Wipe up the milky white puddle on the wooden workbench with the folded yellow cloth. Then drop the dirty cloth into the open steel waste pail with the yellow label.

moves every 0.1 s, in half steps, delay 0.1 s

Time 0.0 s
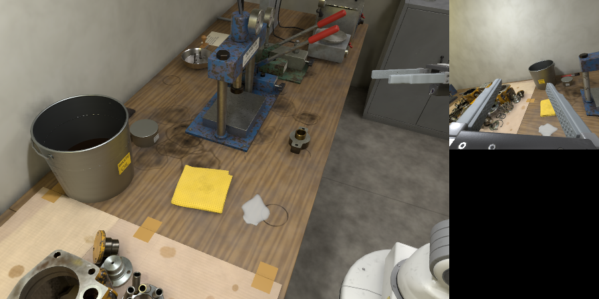C544 R583595405400507502505543590080e626551330

hold
R496504500504500498500
R488512502507498496500e510502497
R473530505517498489500e505500502
R456548508526496481500e492498506
R440566512538494473500e475496509
R428578514546492466500e475496509
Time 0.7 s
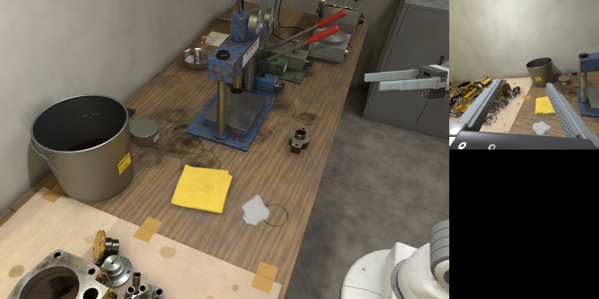C544 R578600406401513502506533594080e626551331

R424584516549490465500e472496511
R422588515551486464500e461496516
R422590515549482465500
R422588515548480463497
R422588515546478464500
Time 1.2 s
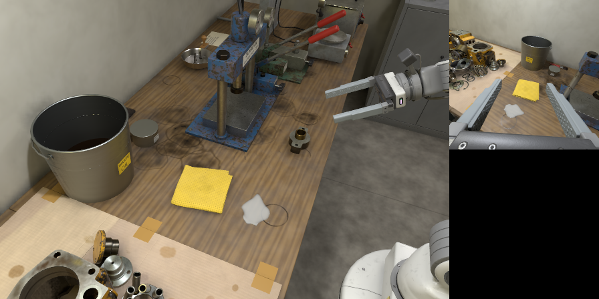C544 R560619409408539502500494600080e617550335

R424586516545474465493
R424586516540470465500
R423586514537466464494
R423586514537464464500
R423586514536462465494e385532519
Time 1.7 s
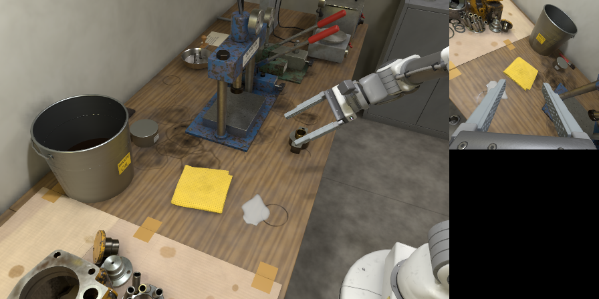C544 R542640413423564501471464589065e595551341

R426584515536462465500e389538512
R428588514535462463494
R432586516536462465500
R436588516534462466500
R440588514530462468500
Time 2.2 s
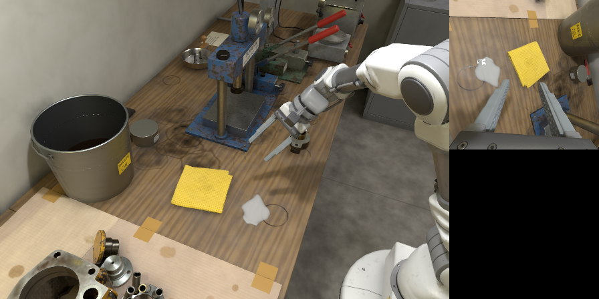C544 R524661416445584501434456561053e569561345

R443592512524464469500
R448590512519466472500
R454590511514468475500e419572510
R464574508512472480500
R475554504508480485500
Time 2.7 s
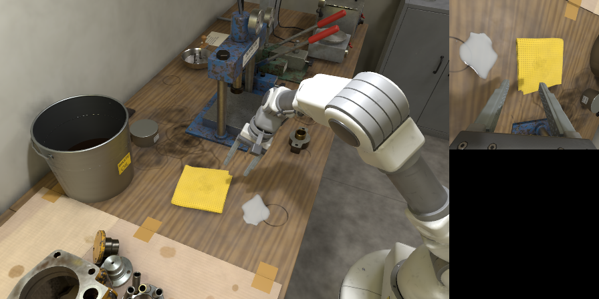C544 R511682419467594505411467530053e548576347

R486528503505490493500
R495512503503496496500
hold
hold
R500502500
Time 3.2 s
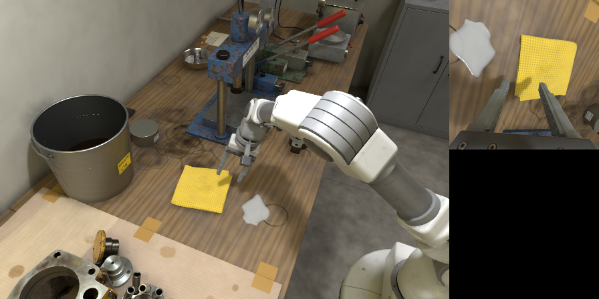C544 R507690420473596506406473519053e542582347

R490518499
R483538498498500501500
R478550498
R485552501
R485544501
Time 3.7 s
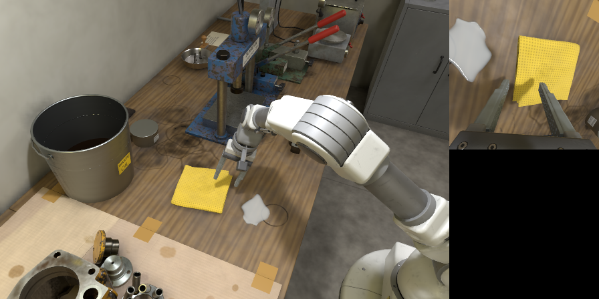C544 R505696420473596505406473520053e540585349

R487538500
R492526502
R496518502
R494510501
R489506501e491512496
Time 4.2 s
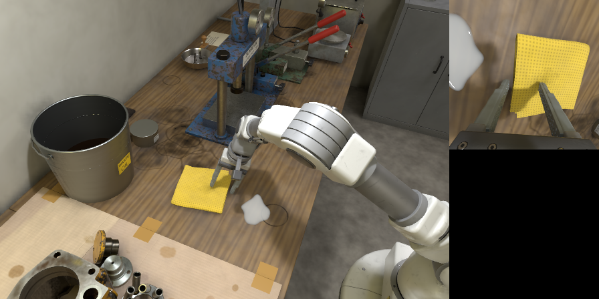C544 R502704420473596505406472520053e537590352

R485504501
R485504501500500500496
R487506500
R489502501501500502500
R489502501500500504496
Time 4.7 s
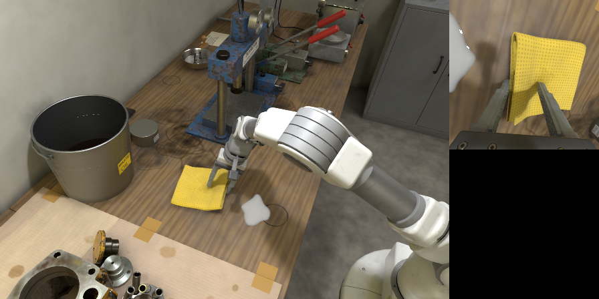C544 R500704421472596506406472520050e536592351

R490502503502500508500
R492502502501500511496
R494496501503500514500
R494496501503500519496
R496492500504500520500
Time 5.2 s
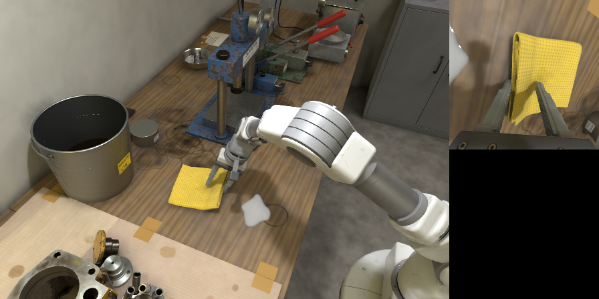C544 R498704421465593507409464519043e538590353

R496492502504500520496
R496488502504500520500
R494488501503500523496
R496490500503500523500
R496492500505500522496
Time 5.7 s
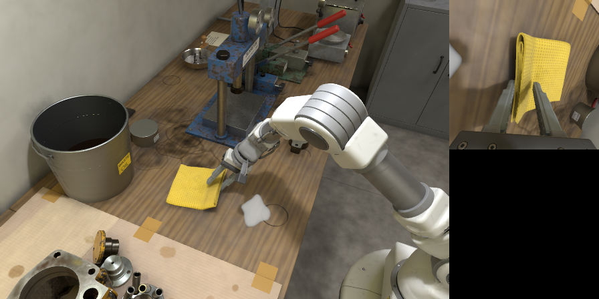C544 R497701421449586510416448518031e543585358

R496492500504500520500
R496492502503500514496
R496494502501500511500
R498496501501500506496
hold
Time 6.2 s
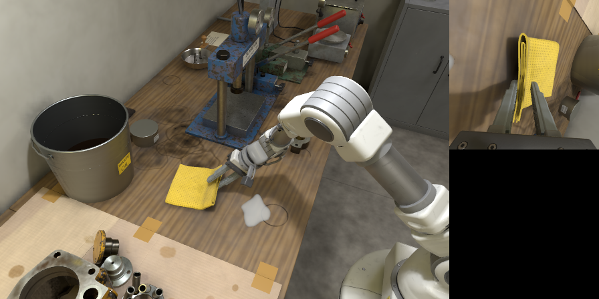C544 R496699422438577513424436516023e546584360

R500500500500500500496
hold
hold
R514502497500498500490
R531502495500496500500
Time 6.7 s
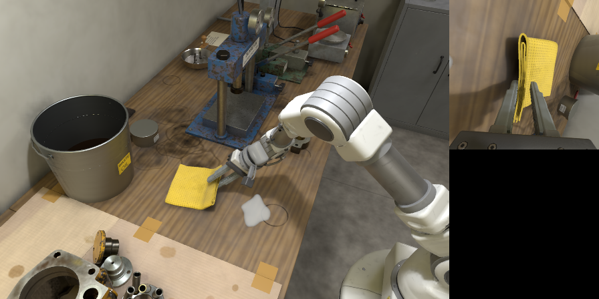C544 R496699422437576513425436516021e546584361

R559502491500494500500
R581502486500490500500
R597502482499488498500
R601504480499488498500e523488517
R597504482501490497500
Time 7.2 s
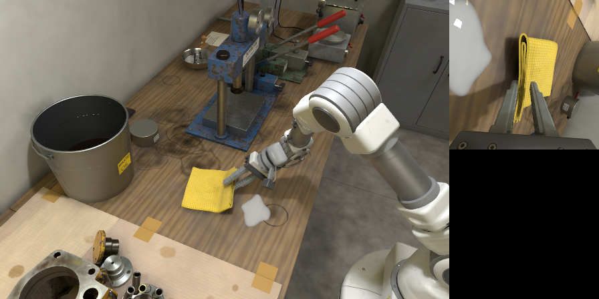C544 R510700419435576509425435511021e550581364

R593504482499490498500
R585504484501492497500
R574504485499492498500
R569504485
R568504486500494496500
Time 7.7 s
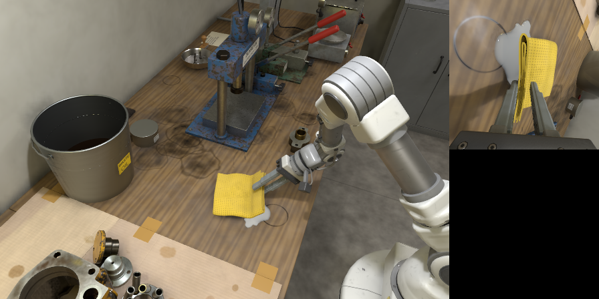C544 R530700415435576505425434506021e555579369

R568504484501494497500
R567504485
R563504482499496498500
R557502476e511500512
R550502466
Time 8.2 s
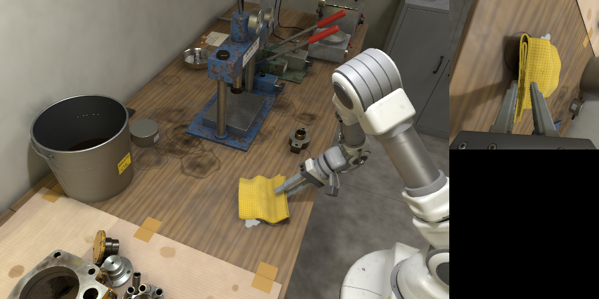C544 R546700411435576502424435503021e561579374

R537502455
R519502447
R500500441
R480500445
R462500455
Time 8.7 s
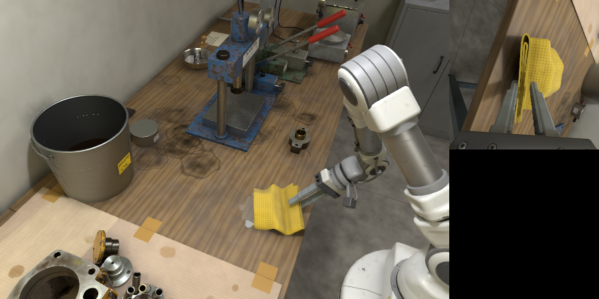C544 R553700401435576502424435503021e562577373

R449502473
R441502488
R443502512
R445500529
R456494540
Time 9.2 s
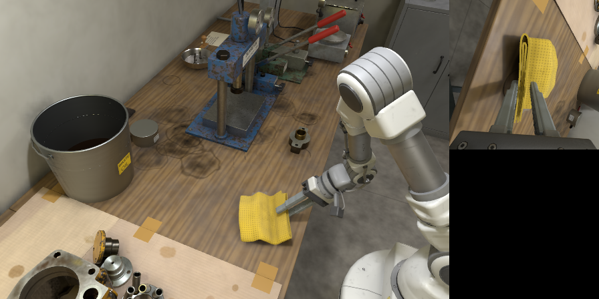C544 R543700395436576502424436503021e559574366

R462484543500502500500
R460458535501504502500
R453434523501506502500
R444418514501508502500e538446436
R441412513501510502500e544446433
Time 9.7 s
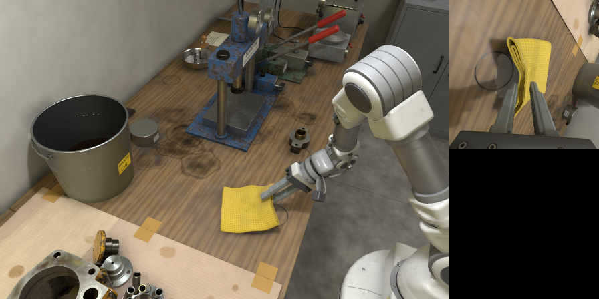C544 R532693403435576503424435504021e561570361

R435400519501514502500
R431388524502518504500
R424380527500522504500
R423380526500522504500
R429390524499520503500
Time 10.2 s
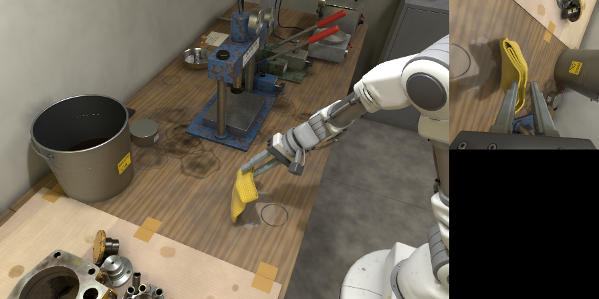C544 R517669408435575511426434513021e574558345

R439402522501518502500
R455428517501514502500
R472454511
R487478505499504503500
hold
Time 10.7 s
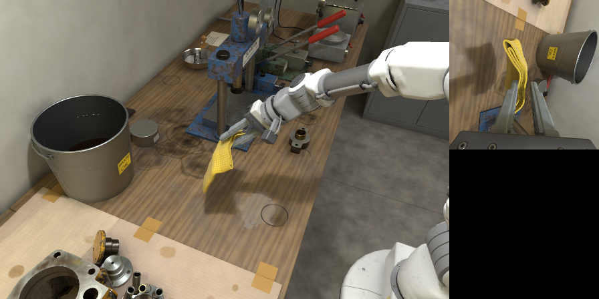C544 R504648412436574520429433522021e582554339

hold
hold
R490492503
R478480505501502502500
R453458509503504505500
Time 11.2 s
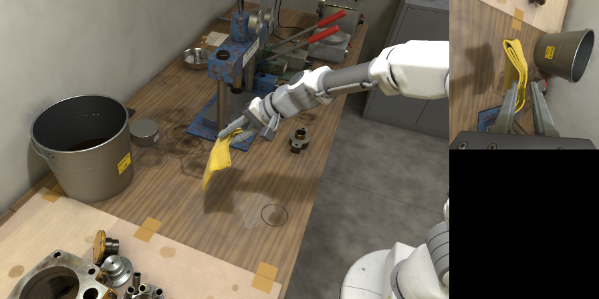C544 R503647413435574520430432523021e582554339

R434438513504506507500e479506486
R413416520504506512500
R402406521505508513500
R397400524506508515500
R391398522508508514500
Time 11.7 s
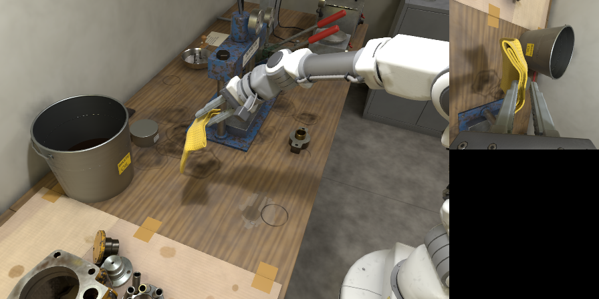C544 R487632416432569525435428524021e576556336

R388406524508508514500
R380416526506508515500
R374434527506508515500e410556510
R366450529505508513500
R359468528507508512500
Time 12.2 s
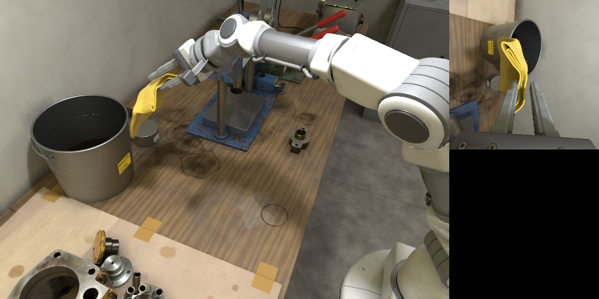C544 R459611422427560532445420524021e560564337

R360484530505506513500
R369496527505506513500
R380504526504506512500
R398526521505504509500
R421560518504502507500
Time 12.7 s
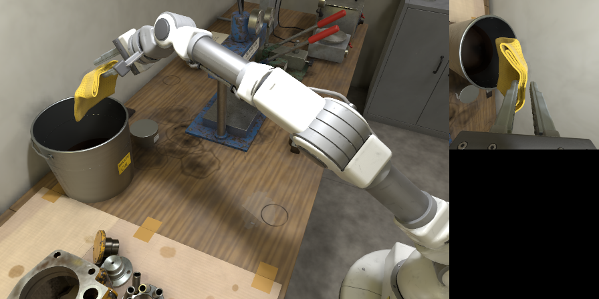C544 R428607429424553539453415524021e539587348

R452588512
R476604506
R495606503
R500606500e488510477
R502588499
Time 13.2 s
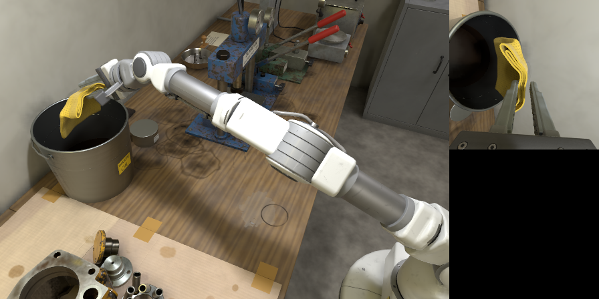C544 R416627431423550540456413523021e532600353

R500566500
R502536499
R502516499
hold
hold
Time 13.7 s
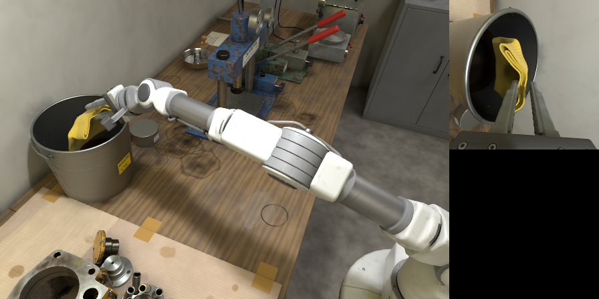C544 R416641431423550540456413523021e530602351

hold
R498498501500500500540
hold
R500500500
hold
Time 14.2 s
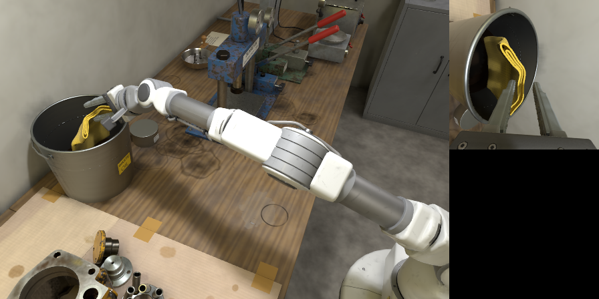C544 R416641431423550540456413523039e530602351

hold
hold
R504496498
R511488494
R523474488500500500507
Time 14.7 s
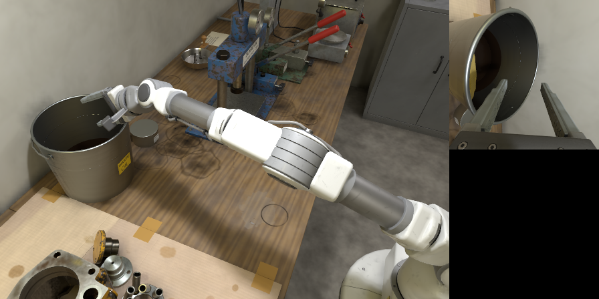C544 R417641431423550540456413524061e531601351

R541458478
R556446472500500500505
R563440466499500498500
R571436464496500493504
R583432455492500486500
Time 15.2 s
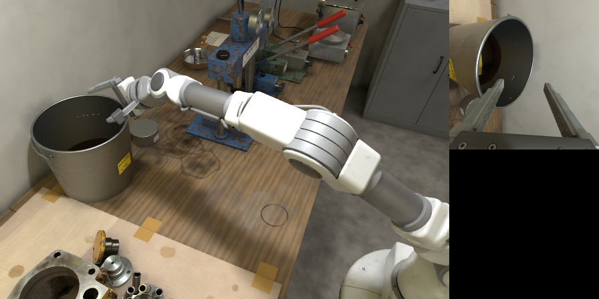C544 R426631426423550540456413523073e538586344

R587432455491502482503
R582442458491502482500e547450448
R564456468492500486500e536466460
R547470477494500489500
R527482488
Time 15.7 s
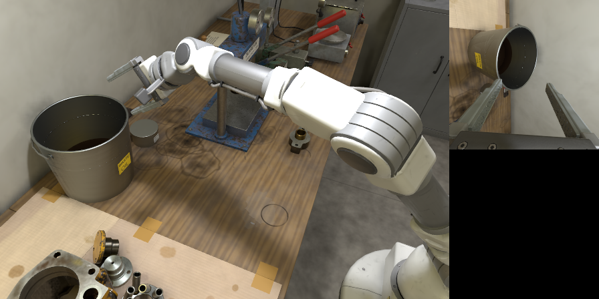C544 R445617416429560537447420529080e550572332

hold
hold
hold
hold
hold
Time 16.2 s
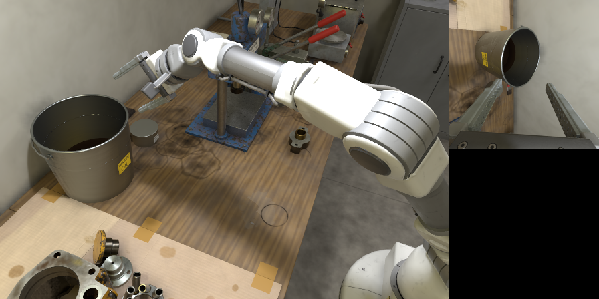C544 R448615414431563536445422530080e552570330

hold
hold
hold
hold
hold
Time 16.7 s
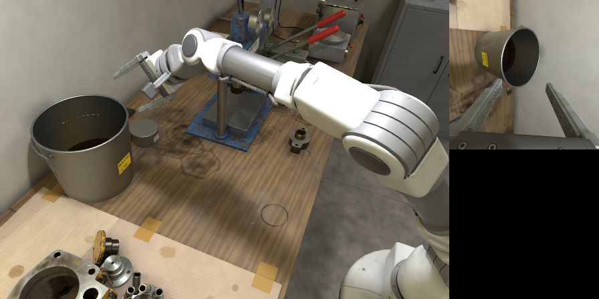C544 R448615415431563536445422530080e552570330

hold
hold
hold
hold
hold
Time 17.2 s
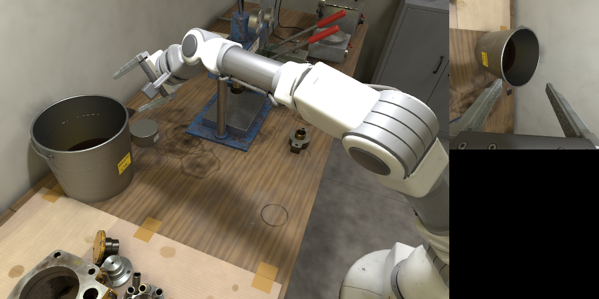C544 R448615415431563536445422530080e552570330

hold
hold
hold
hold
hold
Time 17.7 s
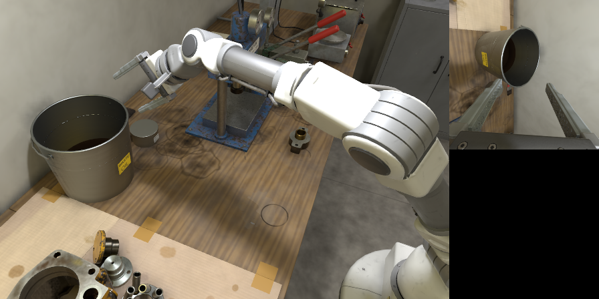C544 R448615415431563536445422530080e552570330

done
